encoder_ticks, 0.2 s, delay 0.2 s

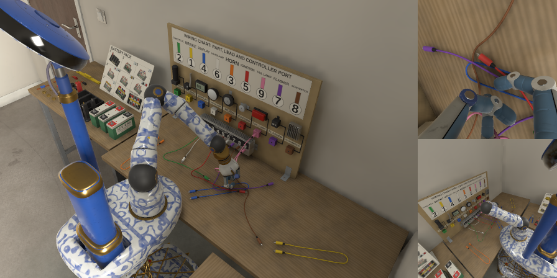R joints -42 56 -70 131 -93 -35 -34, 448 -161 51, 22 -30 -93, -55 74 -37, 28, tips 0 28 101, 16 10 132, -16 10 132. Torso joints 524. Base. Camera -415 -755 1236, 56 50 -66, 67 -74 1
1565,2680,1253,3533,993,1650,1666,28,0,28,101,16,10,132,-16,10,132,524,0,0,2048

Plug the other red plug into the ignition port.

1582,2695,1275,3549,1098,1677,1577,28,0,28,102,17,10,132,-16,10,132,525,0,0,2048
